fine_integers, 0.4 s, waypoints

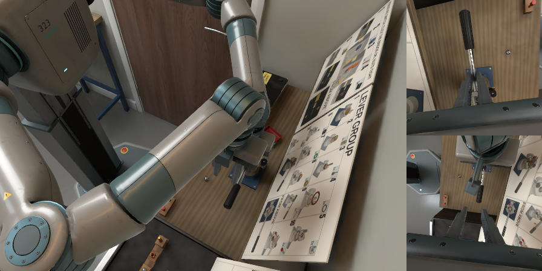R 634 -211 317, 0 0 -100, 98 -20 0, 37. L 682 -83 146, 9 -8 -99, -97 20 -11, 13. Base. Camera 661 -497 903, -16 54 -83, 96 29 0
63356,-21090,31681,-24322,-19816,-17,3679,68174,-8265,14599,-19687,24167,-1919,1260,0,0,0

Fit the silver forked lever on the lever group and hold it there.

63356,-21082,31687,-24310,-19827,-26,3679,68206,-8287,14246,-19674,24198,-1952,0,2,0,-3
